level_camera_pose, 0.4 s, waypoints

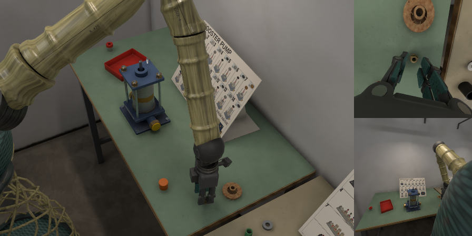R 91 1067 703, -1 100 0, 19 0 -98, 34. Base. Camera 1112, 0 71 70, 100 0 0
R523767426499600500519500402034 B500500500

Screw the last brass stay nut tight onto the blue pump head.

R525772426499600500519500402034
